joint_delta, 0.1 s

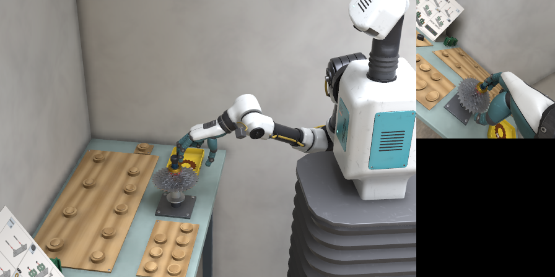R joints -10 26 134 10 -69 22, 415 -295 169, 26 -1 -96, 96 -5 26, 67, tips 14 6 125, 26 89 125, 6 87 125, -10 41 66, -21 39 60. Torso joints 366. Base. Camera 495 1291 1208, -6 -85 -52, -100 7 0

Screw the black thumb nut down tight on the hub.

R468598486527554573503t500499500i496503500m502504501r500500500l500500500 B500500500
